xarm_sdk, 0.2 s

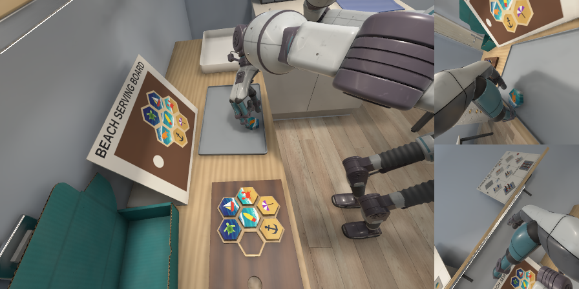R 680 -237 489, 74 67 3, 66 -74 11, 119, tips 21 -14 152, 30 130 154, 6 130 155. L 711 -61 53, -38 24 -89, -54 -84 1, 40, tips 22 -17 153, 21 -99 155, 8 -54 93. Camera 771 471 571, 10 -61 -78, -99 -2 -11
right.set_servo_cartesian([679.6, -237.2, 489.1, 75.3, -83.7, 146.6])
right.set_gripper_position(850)
right.move_thumb(21.3, -13.5, 151.9)
right.move_index(30.0, 129.6, 153.6)
right.move_middle(5.7, 130.2, 154.5)
left.set_servo_cartesian([711.0, -61.0, 52.5, 179.6, 26.6, -33.2])
left.set_gripper_position(283)
left.move_thumb(21.6, -16.7, 153.1)
left.move_index(21.5, -99.0, 154.9)
left.move_middle(8.5, -54.4, 92.8)

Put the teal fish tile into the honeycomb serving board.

right.set_servo_cartesian([679.4, -237.1, 489.3, 75.3, -83.7, 146.6])
left.set_servo_cartesian([712.1, -60.7, 45.0, 179.6, 26.6, -33.7])
left.set_gripper_position(284)
left.move_index(21.5, -99.3, 154.8)
left.move_middle(8.5, -54.4, 92.9)
